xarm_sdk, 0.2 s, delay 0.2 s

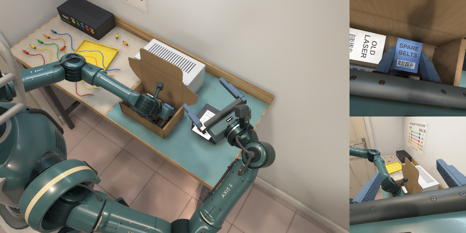R 471 -308 415, 27 96 -7, 93 -24 27, 110. L 541 -82 30, 54 7 -84, 13 -99 0, 49. Base. Camera 95 -535 1002, 39 35 -85, 68 -74 1
right.set_servo_cartesian([471.1, -308.3, 414.9, 104.4, -73.8, 150.5])
right.set_gripper_position(850)
left.set_servo_cartesian([541.4, -82.0, 30.3, 179.8, -33.1, 7.7])
left.set_gripper_position(375)
base.move(0.0, 0.0, 0.0)

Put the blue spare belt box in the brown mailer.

right.set_servo_cartesian([471.0, -308.4, 414.9, 104.3, -73.8, 150.6])
left.set_servo_cartesian([541.5, -82.0, 20.6, 179.8, -33.1, 7.7])
left.set_gripper_position(492)
base.move(-0.1, -0.2, 0.0)
